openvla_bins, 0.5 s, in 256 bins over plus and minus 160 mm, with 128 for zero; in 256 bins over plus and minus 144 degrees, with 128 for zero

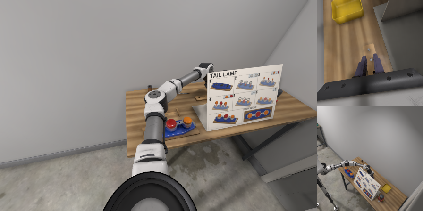R 393 -94 778, 60 48 64, 17 71 -69, 20. Base. Camera 534, 0 -70 -71

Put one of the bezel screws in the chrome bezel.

129 135 135 128 128 128 0 128 128 128
